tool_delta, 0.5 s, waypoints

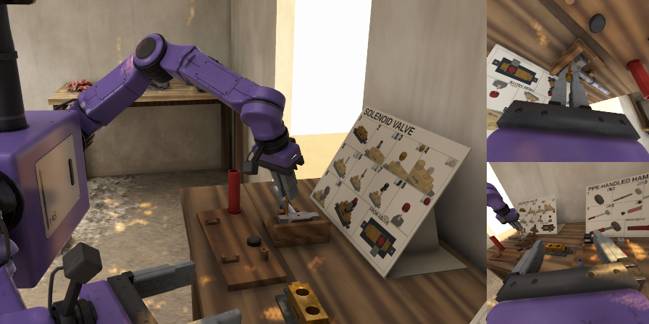R -42 299 418, 84 7 53, 53 2 -85, 94. L 98 369 898, 29 92 26, -68 0 74, 12. Base. Camera 1329, 0 32 95, 100 0 0

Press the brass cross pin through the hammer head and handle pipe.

R500500500 L457512534500499500488 B500500500
